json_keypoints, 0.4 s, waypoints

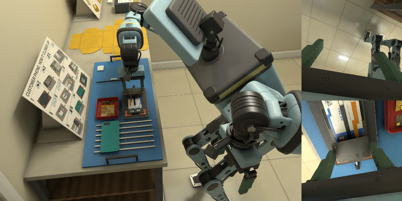R 417 -194 875, 0 0 -100, 98 -18 0, 69. L 279 425 1066, 0 0 -100, 0 -100 0, 110. Base. Camera 558 736 1662, -17 -72 -68, -96 27 -4
{"right": {"points": [417.0, -194.7, 995.3, 373.2, -186.4, 875.3, 460.5, -202.4, 875.2]}, "left": {"points": [278.8, 425.1, 1186.4, 278.7, 360.1, 1066.4, 278.9, 490.1, 1066.4]}, "base": [0.0, 0.0, 0.000]}

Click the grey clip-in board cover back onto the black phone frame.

{"right": {"points": [416.2, -198.5, 993.9, 379.2, -191.5, 873.9, 453.1, -205.1, 873.8]}, "left": {"points": [278.9, 425.3, 1186.6, 278.8, 360.4, 1066.6, 278.9, 490.4, 1066.7]}, "base": [0.0, 0.1, 0.000]}
